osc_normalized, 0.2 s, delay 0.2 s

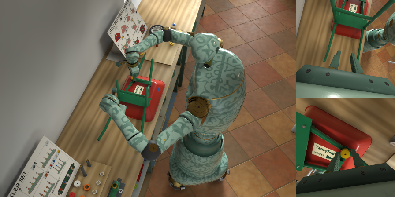R 523 -56 959, 0 0 -100, 64 -77 0, 36. L 474 297 1085, 0 -42 -91, -100 0 0, 30. Base. Camera 63 1087 2391, 18 -57 -80, -95 -30 0

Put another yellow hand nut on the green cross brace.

[0.151, -0.290, 0.081, -0.001, 0.004, -0.020, 0.34, 0.000, 0.000, 0.000, 0.000, 0.000, 0.000, 0.45, 0.000, 0.000, 0.000]
